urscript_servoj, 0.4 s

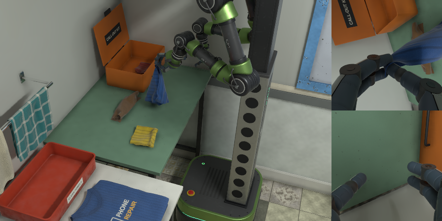R joints 11 -31 121 -2 -102 -11, 302 -255 132, 47 0 -88, 88 1 47, 60, tips 0 -39 145, 12 38 147, -12 38 147. L joints -22 -35 144 -7 -91 -10, 363 119 309, 77 -33 -54, -41 39 -82, 0, tips 0 5 142, 12 0 145, -12 -4 144. Torso joints 799. Base. Camera -290 1824 1401, 27 -75 -60, -94 -34 1
servoj([0.1847, -0.5365, 2.1094, -0.0433, -1.7799, -0.1930]) # right
rq_move(134) # right
set_thumb([0.000, -0.039, 0.145]) # right
set_index([0.012, 0.038, 0.147]) # right
set_middle([-0.012, 0.038, 0.147]) # right
servoj([-0.3857, -0.6146, 2.5162, -0.1242, -1.5924, -0.1696]) # left
rq_move(255) # left
set_thumb([0.000, 0.005, 0.142]) # left
set_index([0.012, 0.000, 0.145]) # left
set_middle([-0.012, -0.004, 0.144]) # left
set_torso([0.799])
set_base([0.000, 0.000, 0.0000])

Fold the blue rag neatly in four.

rq_move(135) # right
servoj([-0.3761, -0.6470, 2.5062, -0.2408, -1.5343, -0.3195]) # left
set_thumb([0.000, -0.008, 0.135]) # left
set_index([0.012, 0.013, 0.138]) # left
set_middle([-0.012, 0.004, 0.140]) # left
